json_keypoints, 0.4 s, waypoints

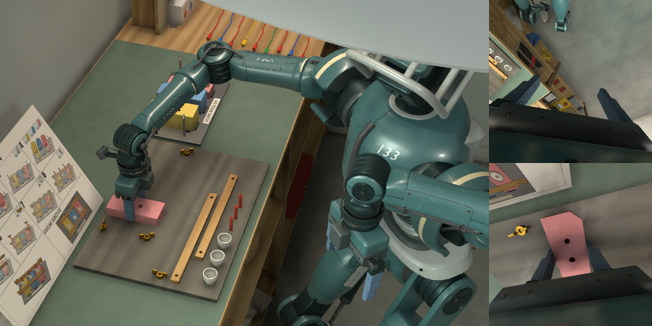R 528 -322 34, 0 0 -100, -65 -76 0, 57. L 323 263 345, 0 0 -100, 0 100 0, 110. Base. Camera 879 947 1336, -34 -67 -66, -91 42 4
{"right": {"points": [528.0, -322.0, 154.4, 553.3, -292.7, 34.5, 503.4, -350.8, 34.3]}, "left": {"points": [323.2, 262.8, 465.0, 323.3, 327.8, 344.9, 323.2, 197.8, 345.0]}, "base": [0.0, 0.0, 0.000]}

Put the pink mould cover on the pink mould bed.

{"right": {"points": [527.9, -322.1, 159.4, 549.7, -296.9, 39.5, 506.9, -346.8, 39.3]}, "base": [-0.1, -0.1, 0.000]}
